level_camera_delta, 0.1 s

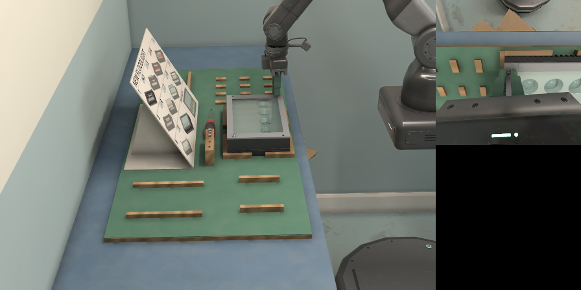R 154 844 1846, 0 100 0, 8 0 -100, 9. Base. Camera 932, -1 49 87, 100 3 0

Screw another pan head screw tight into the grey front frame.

R500500500500507501515 B500500500
